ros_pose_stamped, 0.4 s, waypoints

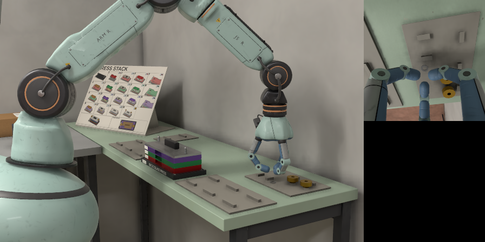R 342 -408 33, 0 0 -100, 47 -88 0, 17, tips 0 -17 132, 14 8 133, -14 8 133. Base. Camera -693 -953 374, 76 62 -17, 63 -78 -2
pose: {position: {x: 0.3424, y: -0.4079, z: 0.0328}, orientation: {x: -0.971, y: -0.241, z: 0.001, w: 0.001}}
gripper: {position: 0.0168}
thumb: {thumb_x: 0.0000, thumb_y: -0.0166, thumb_z: 0.1324}
index: {index_x: 0.0140, index_y: 0.0081, index_z: 0.1328}
middle: {middle_x: -0.0141, middle_y: 0.0084, middle_z: 0.1327}
base: {forward: 0.0000, left: 0.0000, turn_left: 0.000}

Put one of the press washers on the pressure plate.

pose: {position: {x: 0.3440, y: -0.4069, z: 0.0025}, orientation: {x: -0.971, y: -0.241, z: 0.001, w: 0.001}}
gripper: {position: 0.0170}
thumb: {thumb_x: 0.0000, thumb_y: -0.0168, thumb_z: 0.1330}
index: {index_x: 0.0142, index_y: 0.0083, index_z: 0.1330}
middle: {middle_x: -0.0142, middle_y: 0.0080, middle_z: 0.1331}
base: {forward: -0.0001, left: 0.0000, turn_left: 0.000}
